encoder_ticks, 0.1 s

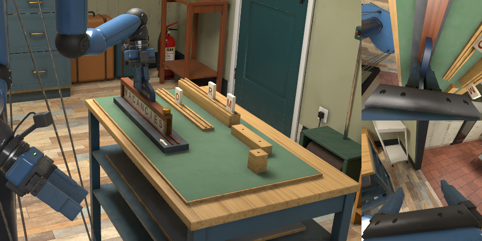R joints 60 -11 111 50 -80 91, 402 -439 223, 80 12 -58, 34 -90 28, 94. L joints 76 -9 109 15 -109 -120, 197 454 135, 20 -22 -96, 74 67 0, 16. Torso joints 812. Base. Camera 793 -1176 720, -25 89 -38, 96 29 4
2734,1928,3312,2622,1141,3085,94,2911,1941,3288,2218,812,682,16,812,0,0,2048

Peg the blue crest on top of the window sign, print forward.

2733,1926,3314,2622,1141,3085,94,2911,1941,3281,2217,819,680,0,811,0,0,2048
